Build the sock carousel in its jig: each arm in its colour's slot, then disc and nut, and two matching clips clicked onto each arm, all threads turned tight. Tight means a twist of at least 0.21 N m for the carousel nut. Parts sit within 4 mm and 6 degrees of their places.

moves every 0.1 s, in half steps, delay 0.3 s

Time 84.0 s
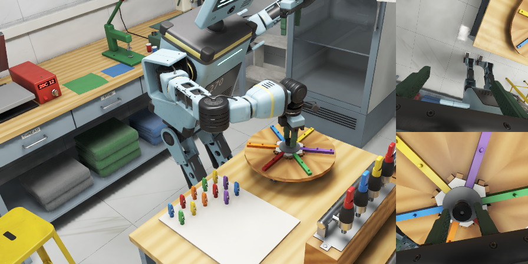C534 R567724560500600500529500404044e498665525 L584656664500600500438500421110e610638725

R500500500500502500469
R500500500500508500500
R500500500500548500500
R500500500500590500500
R500500500500610500500
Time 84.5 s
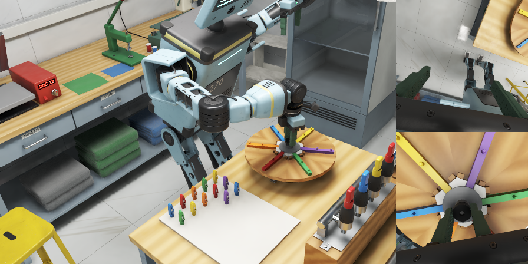C534 R567724560500600500528500404031e498665525 L584656664500600500438500421110e610638725

R500500500500612500500e500492500
R500500500498614501500
R500500500498614501500
R500500500500614500500
R500500500500614500500
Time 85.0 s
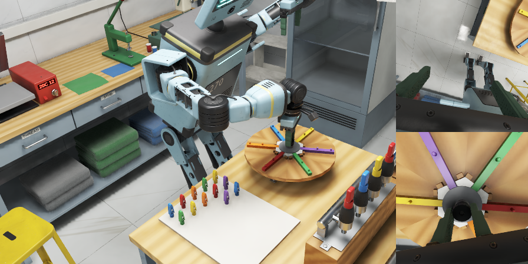C534 R567724560500600500436500423031e498664525 L584656664500600500438500421110e610638725

R500500500498612501500e501492502
R500500500498614501500
R500500500498614501500
R500500500498614501500
R500500500498614501500e501492502
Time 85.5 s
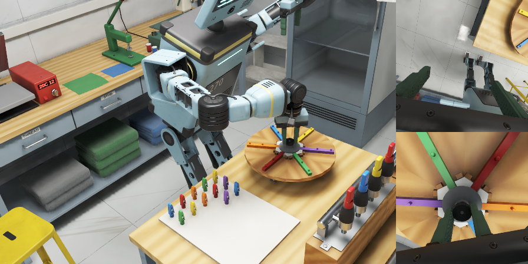C534 R567724560500600500402500519031e498664525 L584656664500600500438500421110e610638725

R501502502500614500500
R501500502500614500500
R501500502500612500500
R501500502500612500500e500492500
R500500500500614500500
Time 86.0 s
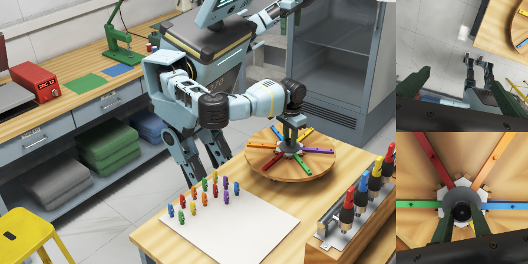C534 R567724560500600500471500596031e498663525 L584656664500600500438500421110e610638725

R500500500500614500500
R500500500500614500500
R500500500500614500500e503492503
R500500500500614500500
R500500500501614502500
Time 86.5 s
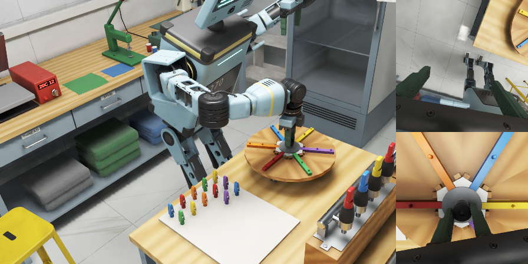C534 R566724560500600500570500572031e498662525 L584656664500600500438500421110e610638725

R500500500501614502500
R500500500498614501500e505490503
R500500500498608501500
R500500500498584501500
R500500500500556500500
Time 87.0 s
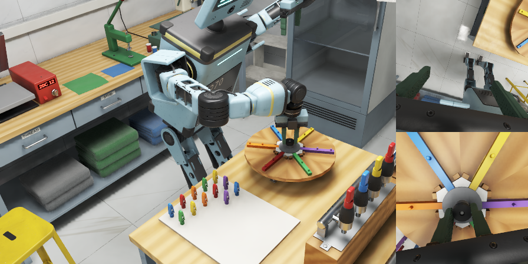C534 R567724560500600500596500472031e498660526 L584656664500600500438500421110e610638725

R500500500500528500500
hold
hold
R500500500500500500514
hold
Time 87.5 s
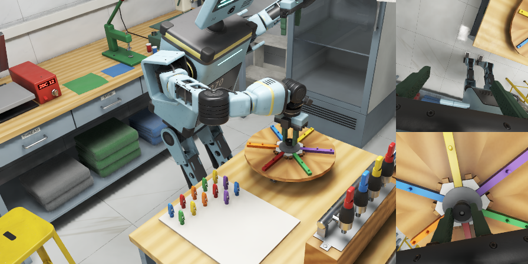C534 R567724560500600500574500433031e498659526 L584656664500600500438500421110e610638725

hold
hold
R500500500500492500500
R500500500500454500500
R500500500501410502500
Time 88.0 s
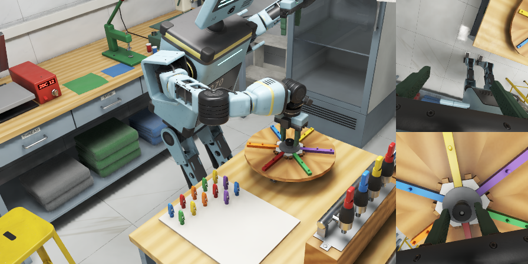C534 R567724560500600500574500433045e498659526 L584656664500600500438500421110e610638725

R500500500501390502500e500500500
R500500500500388500500
R500500500502386499500
R500500500502386499500
R500500500500388500500
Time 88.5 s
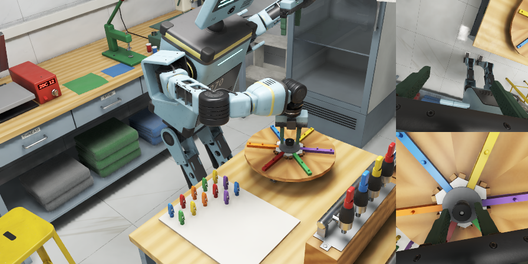C534 R567724560500600500600500504045e499660526 L584656664500600500438500421110e610638725

R500500500500388500500e501500502
R500500500502388499500
R500500500502386499500
R500502500500386500500
R502500499500386500500
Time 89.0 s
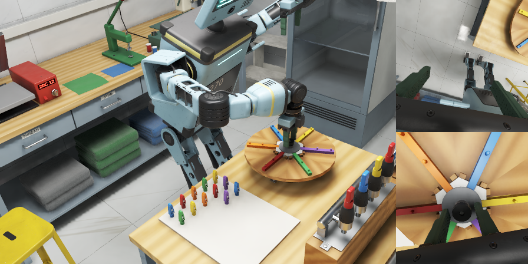C534 R567724560500600500545500590045e498662526 L584656664500600500438500421110e610638725

R500500500502386499500e500500500
R500500500502386499500
R500498500500388500500
R500500500500388500500
R500500500502388499500
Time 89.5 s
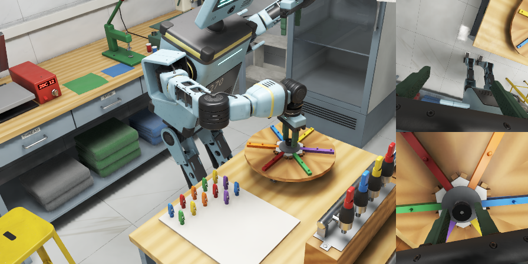C534 R567724560500600500442500581045e498663525 L584656664500600500438500421110e610638725

R500500500500386500500e500500500
R500500500500386500500
R500500500501386502500
R500502500501388502500
R500500500500386500500e500500500
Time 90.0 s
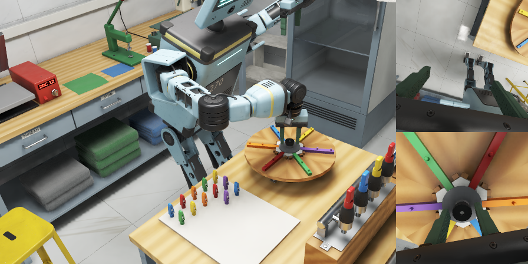C534 R567724560500600500401500488045e498664525 L584656664500600500438500421110e610638725

R500500500502386499500
R500500500502386499500
R500500500500388500500
R500498500500392500500e503496500
R500500500500416500500
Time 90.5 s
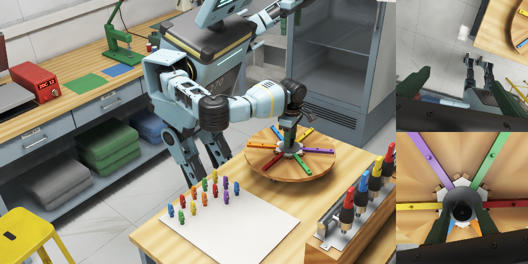C534 R567724560500600500463500407045e498665525 L584656664500600500438500421110e610638725

R500500500500444500500
R500498500500472500500
R500502500500490500460
R500502500500498500460
R500500500500500500460
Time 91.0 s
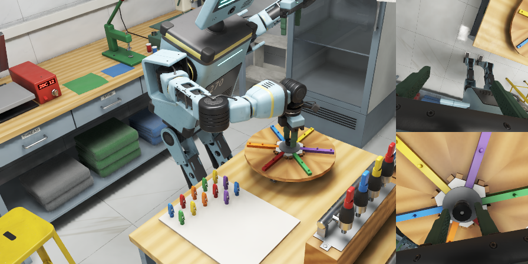C534 R567724560500600500529500404045e498665525 L584656664500600500438500421110e610638725

R500500500500502500469
R500500500500510500500
R500500500500548500500
R500500500500590500500
R500500500500610500500
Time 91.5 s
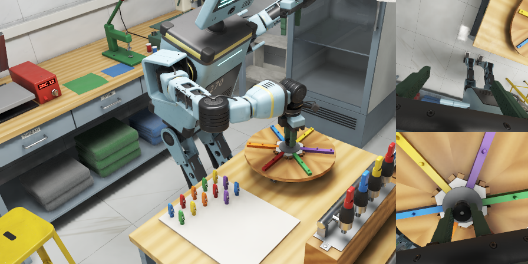C534 R567724560500600500527500404031e498665525 L584656664500600500438500421110e610638725

R500500500500612500500e501492502
R500500500498612501500
R500500500498614501500
R500500500500614500500
R500500500500614500500
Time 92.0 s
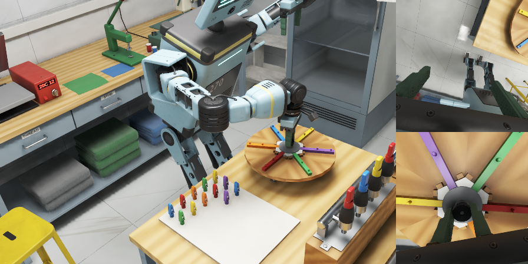C534 R567724560500600500436500423031e498664525 L584656664500600500438500421110e610638725

R500500500498614501500e501492502
R501500502498614501500
R501500502500614500500
R501500502500614500500
R501500502500612500500e501492502
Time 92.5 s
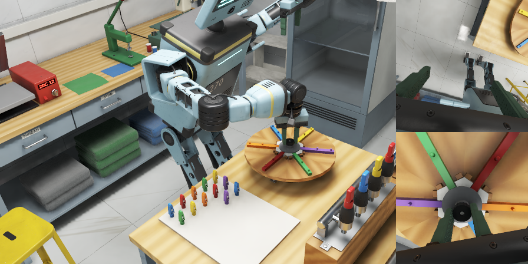C534 R567724560500600500402500519031e498664525 L584656664500600500438500421110e610638725

R501500502500612500500
R501500502500614500500
R501500502500614500500
R501500502500614500500e501492502
R501500502500612500500
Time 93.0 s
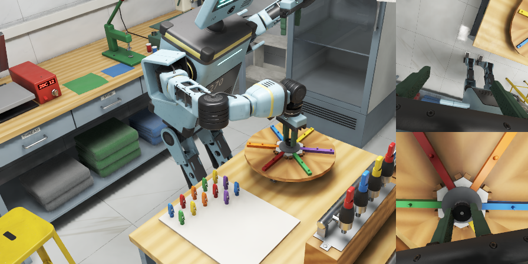C534 R566724560500600500470500596031e498663525 L584656664500600500438500421110e610638725

R501500502500612500500
R501500502500614500500
R500500500501614502500e501492502
R502500499500614500500
R502500499498612501500
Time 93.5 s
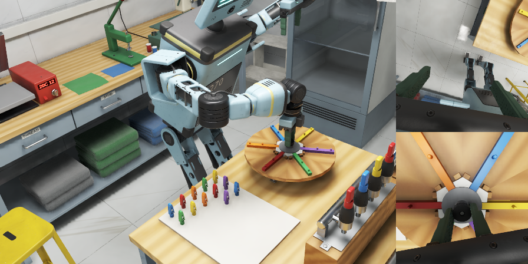C534 R566724560500600499570500571031e498662526 L584656664500600500438500421110e610638725

R502500499498612501500
R500500500500614500500
R500500500500608500500e501490502
R500500500498584501500
R500500500498556501500
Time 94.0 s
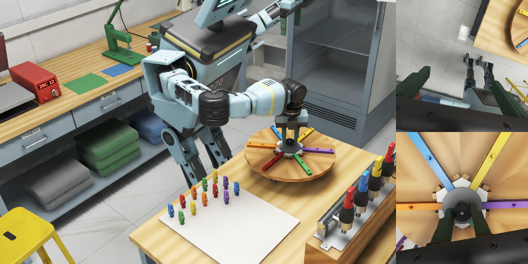C534 R567724560500600500596500473031e498661526 L584656664500600500438500421110e610638725

R500500500500530500500
hold
hold
R500500500500500500514
hold
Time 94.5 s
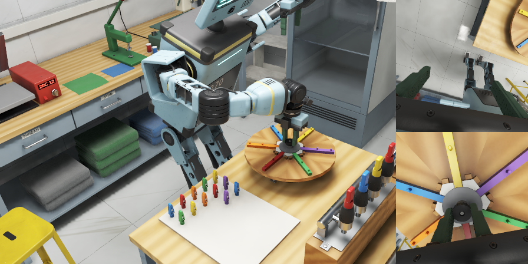C534 R567724560501600500573500432031e498659526 L584656664500600500438500421110e610638725

hold
hold
R500500500501492502500
R500500500501452502500
R500500500500410500500
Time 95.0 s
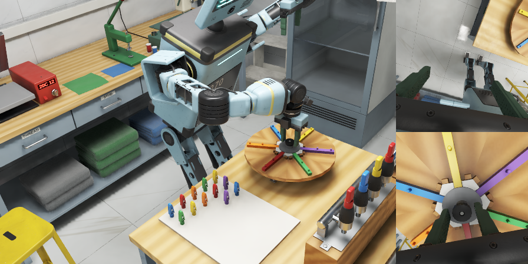C534 R567724560501600500573500432045e498659526 L584656664500600500438500421110e610638725

R500500500500390500500
R500500500500386500500
R500500500502386499500e500500500
R500500500502386499500
R500500500500386500500
